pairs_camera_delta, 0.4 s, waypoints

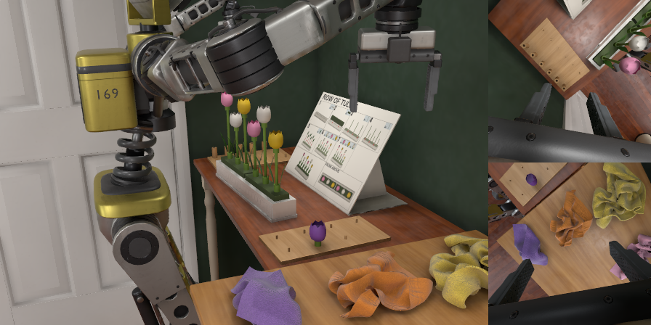R 244 -99 794, 5 91 40, 99 0 -13, 110. L -24 -365 1642, 11 96 25, -60 27 -76, 52. Base. Camera 546, -4 -95 -31

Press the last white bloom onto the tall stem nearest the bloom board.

R: position x=+18 y=+8 z=-44 rotation rx=-1.0 ry=+0.0 rz=-0.1 | L: position x=+0 y=+0 z=+0 | base forward=+0 left=+0 turn_left=+0.0
